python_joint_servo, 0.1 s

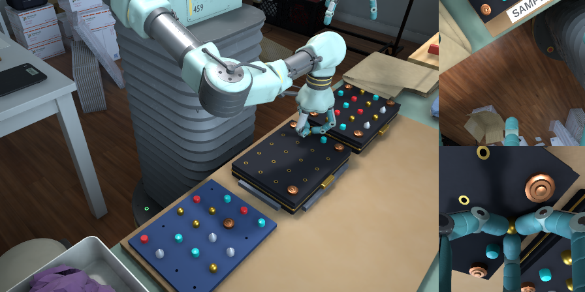R joints 70 8 -85 94 -147 113 137, 442 38 69, 1 1 -100, -1 100 1, 10, tips 0 -12 130, 11 6 131, -11 7 131. L joints 103 65 -80 131 -117 128 -67, 341 296 305, 0 0 -100, 0 -100 0, 142, tips 0 82 147, 71 -41 147, -71 -41 147. Torso joints 341. Base. Camera 796 -679 661, -53 55 -64, 72 70 1
right.servo_j([1.224, 0.145, -1.492, 1.647, -2.562, 1.965, 2.396])
right.gripper.move(0.010)
right.move_thumb(0.000, -0.012, 0.130)
right.move_index(0.011, 0.006, 0.131)
right.move_middle(-0.011, 0.007, 0.131)
left.servo_j([1.806, 1.134, -1.400, 2.287, -2.041, 2.242, -1.176])
left.gripper.move(0.142)
left.move_thumb(0.000, 0.082, 0.147)
left.move_index(0.071, -0.041, 0.147)
left.move_middle(-0.071, -0.041, 0.147)
torso.move(0.341)
base.move(0.000, 0.000, 0.000)

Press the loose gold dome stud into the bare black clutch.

right.servo_j([1.207, 0.143, -1.502, 1.635, -2.564, 1.956, 2.393])
right.gripper.move(0.000)
right.move_thumb(0.000, -0.008, 0.128)
right.move_index(0.005, 0.003, 0.128)
right.move_middle(-0.004, 0.003, 0.128)
left.servo_j([1.808, 1.132, -1.402, 2.281, -2.042, 2.244, -1.180])
